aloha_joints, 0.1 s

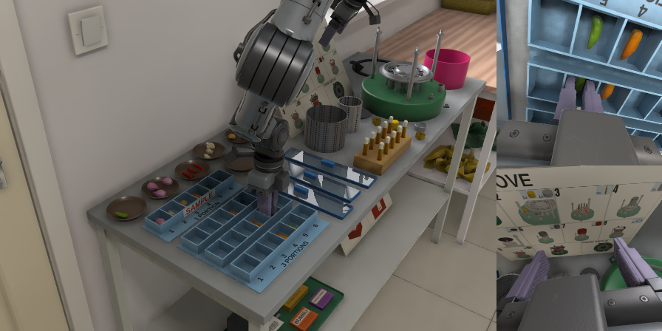R joints 6 64 -40 133 -53 -64 110, 349 -278 255, 48 -7 -87, 8 -99 12, 94. L joints -10 55 -50 103 -33 -45 -84, 171 305 25, 0 0 -100, -6 100 0, 14. Torso joints 627. Base. Camera -356 1075 739, 51 -67 -53, -80 -60 0
[-0.174, 0.967, -0.877, 1.798, -0.583, -0.787, -1.475, 0.15, 0.097, 1.112, -0.698, 2.328, -0.925, -1.114, 1.915, 1.00, 0.627, 0.000, 0.000, 0.000]

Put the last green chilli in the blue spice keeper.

[-0.183, 1.010, -0.852, 1.879, -0.644, -0.808, -1.404, 0.15, 0.097, 1.112, -0.698, 2.328, -0.926, -1.114, 1.915, 1.00, 0.627, 0.000, 0.000, 0.000]
